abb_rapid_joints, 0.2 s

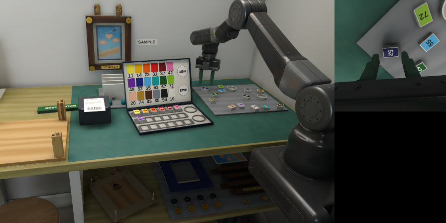R joints -8 74 34 0 72 44, 791 36 855, 0 0 -100, -59 -81 0, 43. Torso joints 487. Base. Camera -512 598 1382, 86 -25 -45, -25 -97 5
MoveAbsJ [-7.9,73.7,33.8,0.1,72.5,44.1], vmax, fine, tool0;
g_MoveTo 42.7;
Set_torso [487.1];
Set_base [0.0,0.0,0.0];

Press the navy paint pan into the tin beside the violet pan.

MoveAbsJ [-7.9,74.1,33.8,0.1,72.1,44.1], vmax, fine, tool0;
Set_base [0.0,0.2,0.0];
